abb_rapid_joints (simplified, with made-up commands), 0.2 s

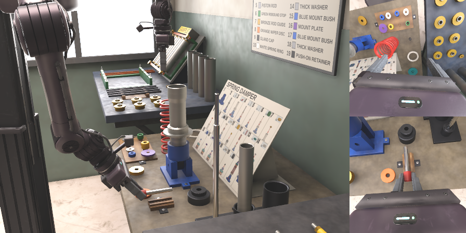R joints 29 45 -121 80 36 -27 -101, 318 -229 51, 59 16 -79, 25 -97 0, 21. L joints 83 67 -106 115 -71 -12 136, 383 287 321, 0 0 -100, 0 100 0, 110. Torso joints 943. Base. Camera 424 -1138 575, 0 95 -31, 100 -1 -3
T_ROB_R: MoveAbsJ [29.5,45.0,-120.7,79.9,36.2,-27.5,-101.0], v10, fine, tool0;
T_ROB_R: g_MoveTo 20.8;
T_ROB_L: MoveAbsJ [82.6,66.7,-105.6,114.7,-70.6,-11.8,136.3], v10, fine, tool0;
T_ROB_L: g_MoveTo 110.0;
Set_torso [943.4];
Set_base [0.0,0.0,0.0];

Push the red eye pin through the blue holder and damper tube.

T_ROB_R: MoveAbsJ [28.8,43.6,-120.9,84.2,39.1,-32.0,-105.3], v300, fine, tool0;
T_ROB_R: g_MoveTo 10.0;
T_ROB_L: MoveAbsJ [82.6,66.8,-105.6,114.7,-70.6,-11.8,136.2], v10, fine, tool0;
